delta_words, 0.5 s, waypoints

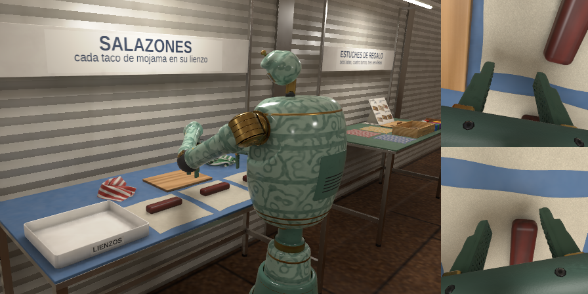R 131 548 1810, 1 100 -1, -87 2 49, 57. L -121 548 1684, 0 100 0, 70 0 -72, 47. Base. Camera 643, 1 24 97, 100 -2 0

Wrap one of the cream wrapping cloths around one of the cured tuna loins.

R left 93 down 14 away 5 cw 9 close 9 L left 13 down 14 away 9 tipaway 0 close 4 B500500500
